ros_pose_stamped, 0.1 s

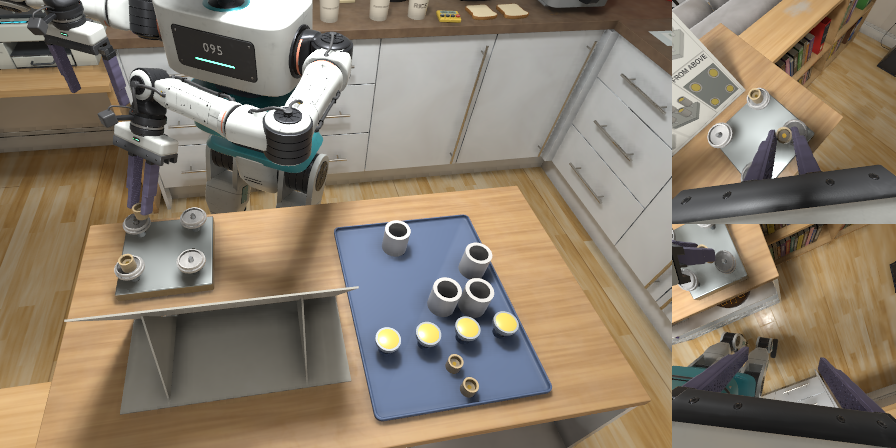R 259 -259 232, 0 0 -100, 0 -100 0, 128. L 449 -39 125, 45 -6 -89, -15 -99 -1, 28. Base. Camera 928 560 837, -63 -20 -75, -35 93 5
right_pose: {position: {x: 0.2593, y: -0.2594, z: 0.2321}, orientation: {x: 1.000, y: 0.000, z: 0.000, w: 0.000}}
right_gripper: {position: 0.1280}
left_pose: {position: {x: 0.4490, y: -0.0391, z: 0.1252}, orientation: {x: 0.970, y: -0.072, z: 0.234, w: 0.014}}
left_gripper: {position: 0.0279}
base: {forward: 0.0000, left: 0.0000, turn_left: 0.000}

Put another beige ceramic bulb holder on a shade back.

right_pose: {position: {x: 0.2593, y: -0.2592, z: 0.2321}, orientation: {x: 1.000, y: 0.000, z: 0.000, w: -0.001}}
left_pose: {position: {x: 0.4522, y: -0.0601, z: 0.1202}, orientation: {x: 0.969, y: -0.074, z: 0.236, w: 0.019}}
left_gripper: {position: 0.0182}
